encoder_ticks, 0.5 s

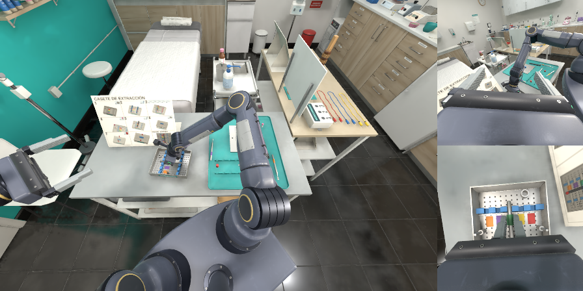R joints 19 71 38 96 88 -29 20, 537 -16 34, 28 38 -88, 81 -59 1, 15. L joints 11 8 -14 110 63 85 40, 413 175 436, 25 -96 -16, -94 -20 -27, 110. Torso joints 585. Base. Head -32 55. Camera 34 -37 787, 49 -30 -82, -52 -85 0
2269,2857,2482,3138,3051,1713,2273,15,2170,2136,1888,3297,2764,3012,2505,110,585,0,0,2048,1689,2676

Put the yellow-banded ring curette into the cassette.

2307,2746,2531,3231,3112,1701,2263,15,2169,2136,1888,3297,2764,3012,2505,110,585,0,0,2048,1689,2676
